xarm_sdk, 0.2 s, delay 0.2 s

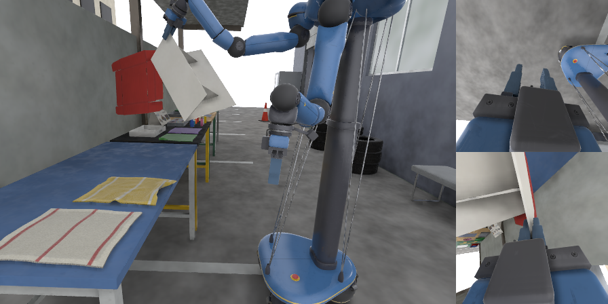R 770 -121 1462, 53 -35 -77, 64 76 10, 7. L 336 553 986, 7 7 -99, -23 -97 -9, 40. Base. Camera 488 1200 1232, -3 -97 -26, -100 2 3
right.set_servo_cartesian([770.3, -120.8, 1462.4, 173.0, 39.1, 135.3])
right.set_gripper_position(67)
left.set_servo_cartesian([335.7, 552.6, 986.1, -175.0, -3.2, -13.9])
left.set_gripper_position(366)
base.move(0.0, 0.0, 0.0)

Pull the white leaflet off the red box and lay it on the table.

right.set_servo_cartesian([769.4, -120.8, 1463.6, 173.2, 39.3, 135.4])
right.set_gripper_position(5)
left.set_servo_cartesian([335.3, 552.7, 986.2, -175.0, -3.2, -13.9])
base.move(0.0, 0.2, 0.0)
